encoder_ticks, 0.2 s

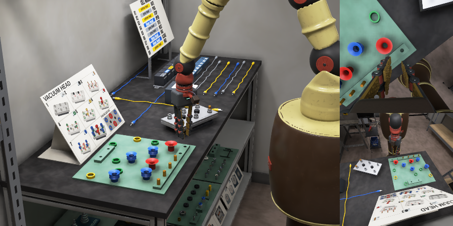R joints 30 26 41 88 -2 25 28, 495 -275 100, 0 -1 -100, -83 -55 1, 26. Torso joints 414. Camera 510 1630 1006, 2 -92 -40, -100 -2 -1
2393,2343,2512,3049,2027,2331,2366,26,414

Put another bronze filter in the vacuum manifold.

2331,2343,2520,3055,2045,2315,2400,26,414
